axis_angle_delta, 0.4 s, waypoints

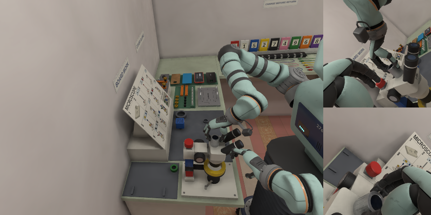R 461 -16 1089, 4 -1 -100, 92 -40 4, 28, tips 12 19 105, 19 59 105, 3 60 105. L 420 135 1124, 20 -43 -88, -36 81 -47, 54, tips 12 -6 105, 17 -73 105, 3 -73 105. Base. Camera 623 505 1681, 3 -79 -62, -99 5 -12

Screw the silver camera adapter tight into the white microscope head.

right position: 0.0 -0.1 0.1; rotation: 0.03 -0.02 -1.00 4.6; gripper: 1.3; thumb: 0.1 0.5 -0.1; index: -0.1 -0.3 -0.1; middle: 0.0 -0.3 -0.1
left position: 0.0 0.0 0.1; gripper: 5.4; thumb: 0.0 0.0 0.0; index: 0.0 0.0 0.0; middle: 0.0 0.0 0.0
base: 0.0 0.0 0.0
